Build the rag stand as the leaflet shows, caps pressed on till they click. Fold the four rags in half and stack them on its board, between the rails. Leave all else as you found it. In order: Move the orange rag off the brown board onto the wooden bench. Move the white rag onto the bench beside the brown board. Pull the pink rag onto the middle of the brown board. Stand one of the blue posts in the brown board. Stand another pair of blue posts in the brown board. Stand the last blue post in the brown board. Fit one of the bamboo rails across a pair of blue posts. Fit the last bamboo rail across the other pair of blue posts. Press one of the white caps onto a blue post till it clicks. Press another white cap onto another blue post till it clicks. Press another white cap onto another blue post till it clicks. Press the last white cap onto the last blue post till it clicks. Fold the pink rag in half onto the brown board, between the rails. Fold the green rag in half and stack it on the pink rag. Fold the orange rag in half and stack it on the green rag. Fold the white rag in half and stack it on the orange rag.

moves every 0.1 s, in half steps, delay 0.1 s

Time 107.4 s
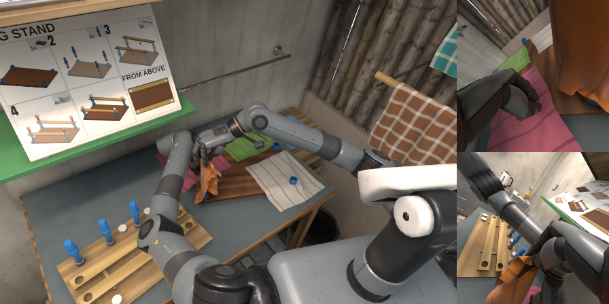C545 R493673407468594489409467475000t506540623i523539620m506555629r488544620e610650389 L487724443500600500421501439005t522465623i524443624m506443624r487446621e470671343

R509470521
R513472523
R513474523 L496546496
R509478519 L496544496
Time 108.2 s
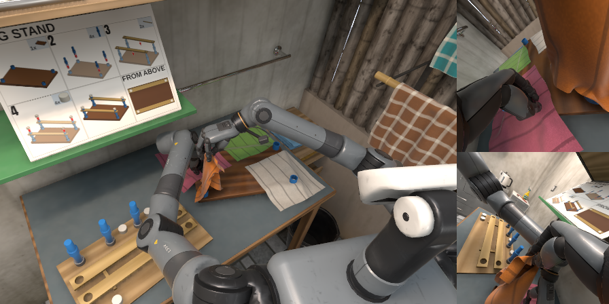C545 R495671411468594489410466474000t506540623i523539620m506555629r488544620e611649389 L487723443500600501421501439005t522464623i524443624m506442624r487446621e470670343

L496544496
hold
hold
hold
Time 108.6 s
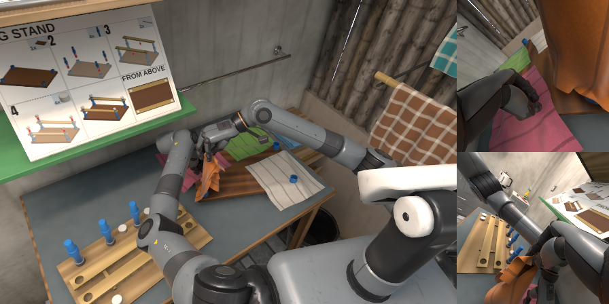C545 R495670411468594489410466474000t506540623i523539620m506555629r488544620e611649389 L487723443500600500421501439005t522464623i524443624m506442624r487446621e470670343

hold
hold
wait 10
R506490502
R512496497
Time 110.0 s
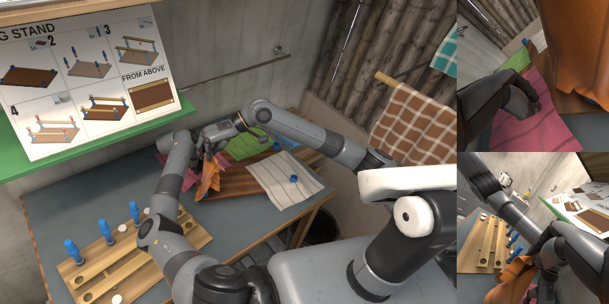C545 R495670411468594489410466475000t506540623i523539620m506555629r488544620e611649389 L487723443500600500421501439005t522464623i524443624m506442624r487446621e470670343

R518502493
R523508489e534502498 L496540496
R525512486
R525514484502502500500 L496536496
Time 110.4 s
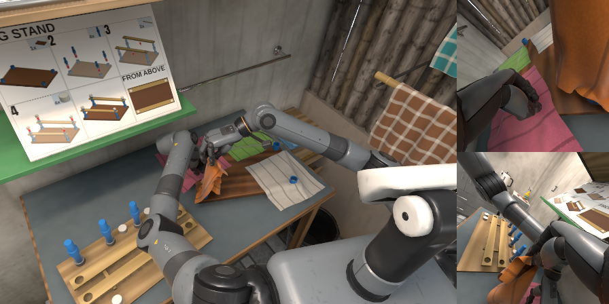C545 R498673408467594489410465475000t506540623i523539620m506555629r488544620e616651388 L487724443501600500421501439005t522464623i524443624m506442624r487446621e470671343

R525516484 L496536496
R525518484502500500500 L496536498
R523520487 L496538498
R521522489 L496540498
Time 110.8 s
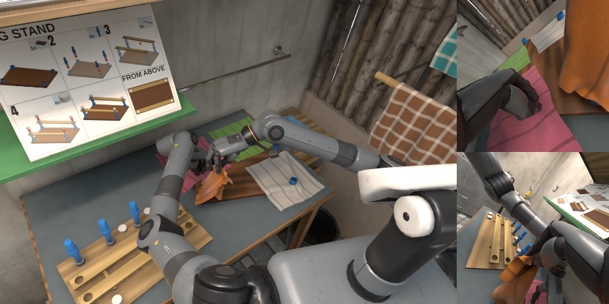C545 R504677403466594491410465475000t506540623i523539620m506555629r488544620e624654387 L487725443501600501421501439005t521464623i524443624m506443624r487446621e470671343

R516520493500500498500
R510516497 L496542498
R506512502
hold
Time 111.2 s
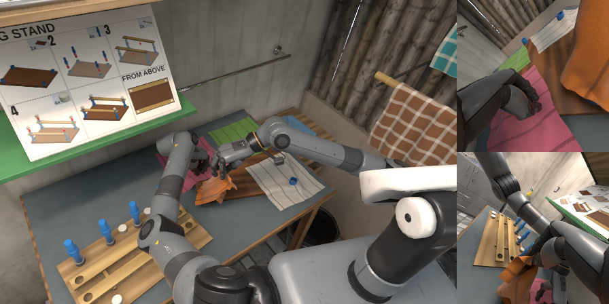C545 R507680401466594492410465474000t506540623i523539620m506556629r488544620e627655386 L487725443501600501421501439005t521464623i524443624m506443624r487446621e470671343

hold
hold
R498504508
L498512504
L498524498
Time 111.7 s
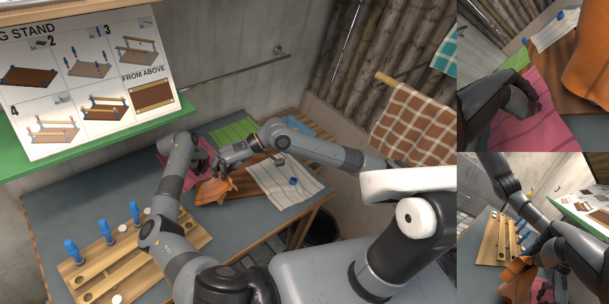C545 R507681400466594492410465474000t506540622i523539620m506556629r488544620e627656385 L487725443500600501421501439005t521464623i524443624m506443624r487446621e470671343

L501526490498502500500r500501500
L503520480498502502500
L509516477496504502500
L514514471496504500500
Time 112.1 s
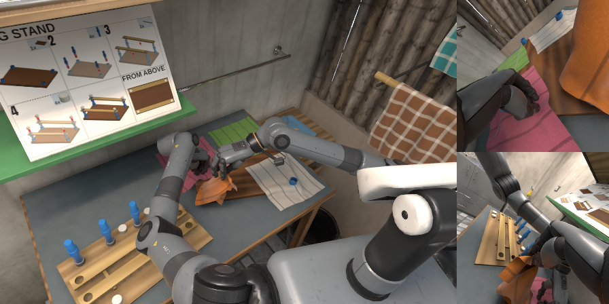C545 R507681401467594491410466475000t506540622i523539620m506556629r488544620e627656385 L488725442500600501420500440005t516464623i524443624m506443624r487447621e469672342

L518514467498506500500
L518514465498506500500
L518514467496506500500
L518516467496506500500
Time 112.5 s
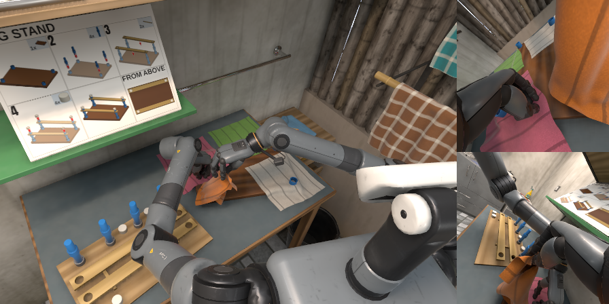C545 R507681401467594491410466475000t506540622i523539620m506556629r488544620e627656386 L491724437500600501418500442005t516464623i524444624m506442624r487447621e467674337

L518520471t501500500
L514528475496504500500
L511534479
L511538479
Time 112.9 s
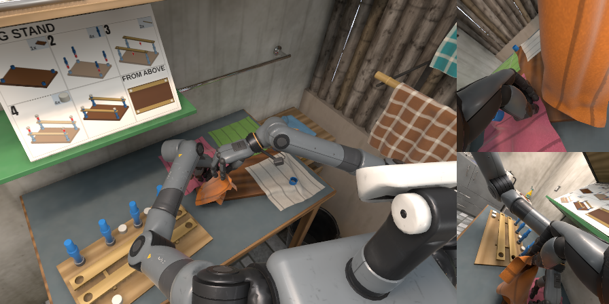C545 R507681401467594491410466475000t506540622i523539620m506556629r488544620e627656386 L493725434500600502417501444005t514465623i524444624m506443624r487447621e466676334

hold
L509540481
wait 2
L507532482
L507526482
